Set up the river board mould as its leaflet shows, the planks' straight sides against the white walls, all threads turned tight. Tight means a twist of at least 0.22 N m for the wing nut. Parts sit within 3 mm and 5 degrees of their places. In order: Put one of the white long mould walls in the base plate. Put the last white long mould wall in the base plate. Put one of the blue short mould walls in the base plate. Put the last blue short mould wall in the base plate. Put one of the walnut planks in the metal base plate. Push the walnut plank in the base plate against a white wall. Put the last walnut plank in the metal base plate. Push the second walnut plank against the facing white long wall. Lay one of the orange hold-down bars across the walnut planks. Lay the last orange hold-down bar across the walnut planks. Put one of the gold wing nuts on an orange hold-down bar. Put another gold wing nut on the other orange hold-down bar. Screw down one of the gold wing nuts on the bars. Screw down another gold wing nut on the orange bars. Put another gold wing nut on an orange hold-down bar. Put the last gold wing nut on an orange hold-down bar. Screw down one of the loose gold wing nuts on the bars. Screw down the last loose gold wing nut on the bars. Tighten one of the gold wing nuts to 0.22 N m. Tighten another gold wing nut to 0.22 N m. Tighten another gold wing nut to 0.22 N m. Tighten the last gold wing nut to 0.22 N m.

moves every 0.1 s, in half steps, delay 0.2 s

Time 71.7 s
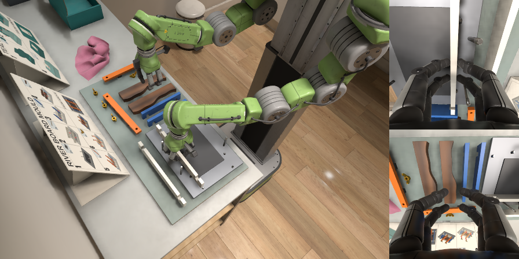C558 R470703425500600500562500421020t518482647i518518646m482518646r482482646e533666461 L500727363502600501420502440010t518512646i518486646m482486646r482512646e573675382

Lt500504500i500498500m500497500r500504500
Lm500500501
Lr500501501
hold
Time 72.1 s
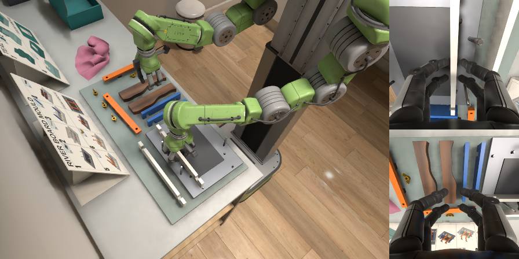C558 R470703425500600500562500421020t518482647i518518646m482518646r482482646e533666461 L500727363502600501420502440020t518518646i518482646m482481646r482517646e573675382

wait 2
L502496501
L502494501
L502486501
L503474500
L492466488
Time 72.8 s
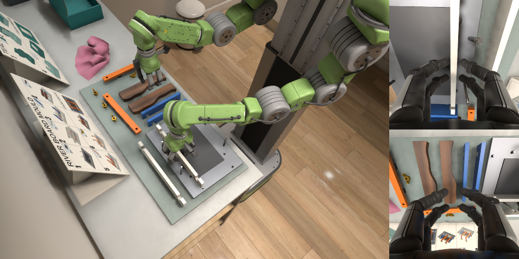C558 R470703425500600500562500421020t518482647i518518646m482518646r482482646e533666461 L500727363502600501420502440020t518518646i518482646m482482647r482518647e573675382

L472468465
L453482447499498502500
L441504434500496503500
L444518436
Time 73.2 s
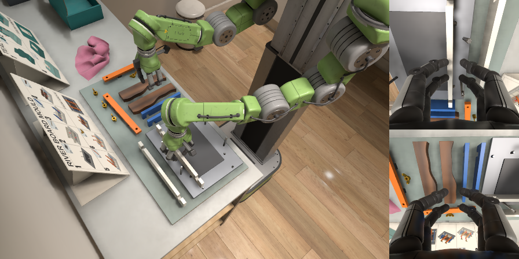C558 R470703426500600500562500421020t518482647i518518646m482518646r482482646e533666461 L497721360502600501420502441020t518518646i518482646m482482647r482518647e569671381

L459516452499498504500
L478510473
hold
L501500498
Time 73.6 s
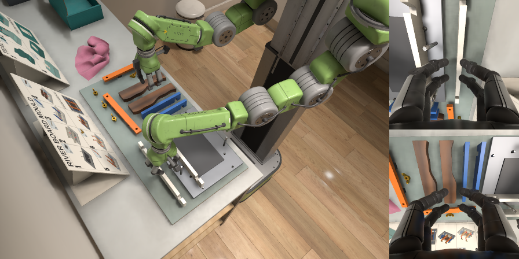C558 R469704425500600500562500421020t518482647i518518646m482518646r482482646e533666461 L486724347501600501421502439020t518518646i518482646m482482647r482518647e558666373

hold
hold
hold
hold
